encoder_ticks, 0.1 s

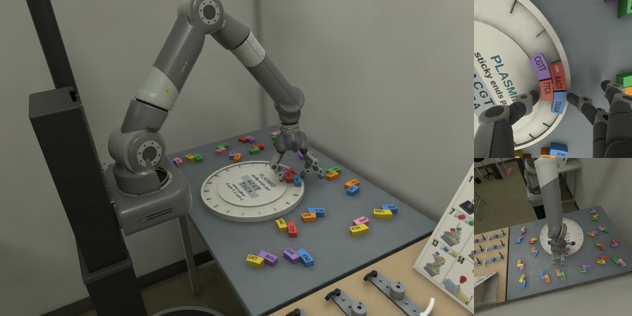R joints -16 35 -13 110 2 40 5, 574 39 46, 2 -1 -100, 94 -35 2, 52, tips 0 -38 176, 30 97 175, 0 37 178, -30 97 175. Torso joints 792. Base. Camera -64 -889 720, 37 80 -47, 88 -46 -9
1870,2452,1897,3305,2071,2502,2104,52,0,-38,176,30,97,175,0,37,178,-30,97,175,792,0,0,2048

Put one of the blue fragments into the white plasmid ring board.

1867,2443,1894,3306,2066,2508,2104,75,0,-51,176,30,117,163,0,47,178,-30,117,163,792,0,0,2048
